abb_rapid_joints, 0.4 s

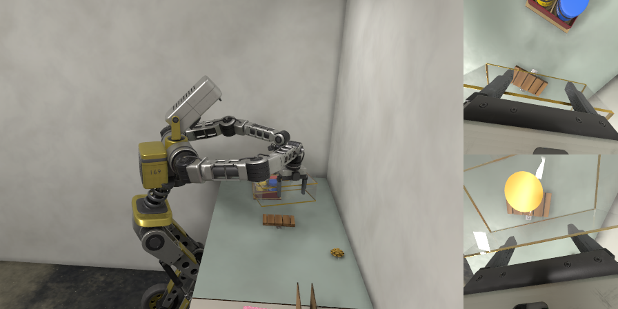R joints 105 44 -101 85 100 -90 -46, 504 -245 171, 0 0 -100, 100 -6 0, 104. L joints 104 -15 -108 40 116 -87 -40, 513 -95 170, 0 0 -100, 100 -6 0, 105. Torso joints 319. Base. Camera -236 -1664 938, 29 89 -35, 95 -30 2
T_ROB_R: MoveAbsJ [104.8,44.1,-101.5,85.5,100.3,-89.8,-46.4], vmax, fine, tool0;
T_ROB_R: g_MoveTo 103.8;
T_ROB_L: MoveAbsJ [104.3,-15.4,-108.2,40.4,115.8,-86.7,-40.4], vmax, fine, tool0;
T_ROB_L: g_MoveTo 104.6;
Set_torso [318.9];
Set_base [0.0,0.0,0.0];

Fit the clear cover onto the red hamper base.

T_ROB_R: MoveAbsJ [104.9,44.0,-101.4,85.6,100.4,-89.8,-46.4], vmax, fine, tool0;
T_ROB_R: g_MoveTo 103.7;
T_ROB_L: MoveAbsJ [104.3,-15.6,-108.1,40.3,115.9,-86.7,-40.4], vmax, fine, tool0;
T_ROB_L: g_MoveTo 104.4;
Set_base [0.0,0.0,1.3];
